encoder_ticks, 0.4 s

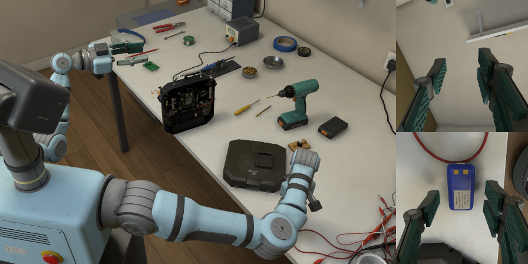R joints 8 72 79 71 -94 -51, 310 -560 50, 0 1 -100, -64 77 0, 56. L joints 56 -12 87 48 -75 -48, 585 -49 373, 54 -83 -9, 82 50 28, 40. Torso joints 239. Camera -433 -417 1043, 72 13 -68, 18 -98 0
2134,2870,2944,2861,978,1473,56,2686,1913,3033,2592,1200,1507,40,239

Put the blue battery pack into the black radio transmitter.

2134,2836,2927,2827,991,1462,56,2686,1913,3033,2592,1201,1506,40,239
